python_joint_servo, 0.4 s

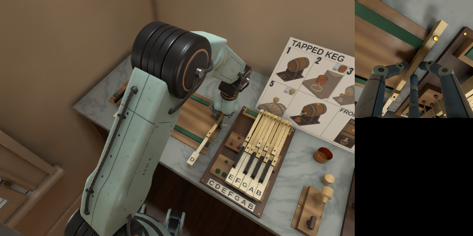R joints 28 31 97 7 44 81, 432 -245 22, -1 1 -100, -41 -91 0, 27, tips 0 -22 146, 18 10 146, -19 11 147. Torso joints 207. Base. Camera -52 -169 743, 54 12 -84, 17 -98 -2
arm.servo_j([0.494, 0.541, 1.695, 0.126, 0.764, 1.414])
arm.gripper.move(0.027)
arm.move_thumb(0.000, -0.022, 0.146)
arm.move_index(0.018, 0.010, 0.146)
arm.move_middle(-0.019, 0.011, 0.147)
torso.move(0.207)
base.move(0.000, 0.000, 0.000)

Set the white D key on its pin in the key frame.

arm.servo_j([0.494, 0.541, 1.696, 0.126, 0.762, 1.414])
arm.gripper.move(0.017)
arm.move_thumb(0.000, -0.017, 0.146)
arm.move_index(0.014, 0.008, 0.146)
arm.move_middle(-0.015, 0.008, 0.147)
